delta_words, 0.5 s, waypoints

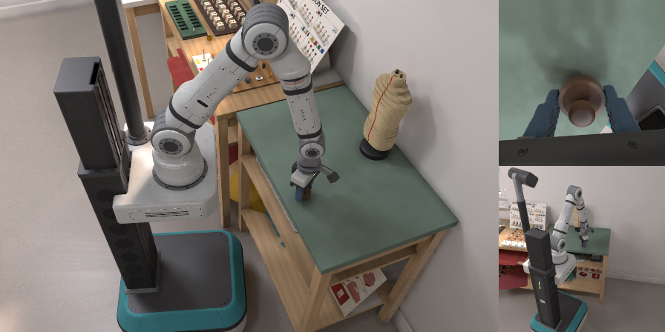R 186 1124 865, 0 100 0, -59 0 -81, 47. Base. Camera 1156, 1 76 65, 100 -1 0

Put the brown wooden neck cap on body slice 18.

R right 92 up 158 away 74 ccw 4 close 11 B500500500
